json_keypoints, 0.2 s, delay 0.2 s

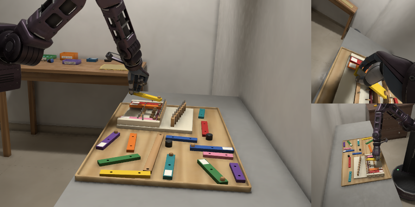R 409 -340 105, -2 8 -100, 99 16 0, 18, tips 13 22 105, 20 53 106, 5 54 106, -8 35 47, -18 35 43. Base. Camera -559 -1074 401, 80 53 -27, 56 -83 4
{"arm": {"points": [411.1, -349.6, 224.9, 390.2, -342.8, 105.4, 428.1, -336.7, 105.3], "thumb": [12.9, 22.3, 104.7], "index": [20.3, 53.1, 106.0], "middle": [5.0, 53.6, 105.7], "ring": [-8.1, 35.3, 47.3], "little": [-18.2, 34.7, 43.1]}, "base": [0.0, 0.0, 0.000]}

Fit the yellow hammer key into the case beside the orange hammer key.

{"arm": {"points": [430.6, -334.1, 215.3, 414.3, -328.7, 95.9, 435.7, -318.1, 95.9], "thumb": [13.6, 35.1, 101.1], "index": [19.1, 45.8, 103.8], "middle": [4.7, 47.8, 103.6], "ring": [-8.2, 34.6, 47.9], "little": [-17.9, 34.7, 43.1]}, "base": [0.2, 0.1, 0.000]}
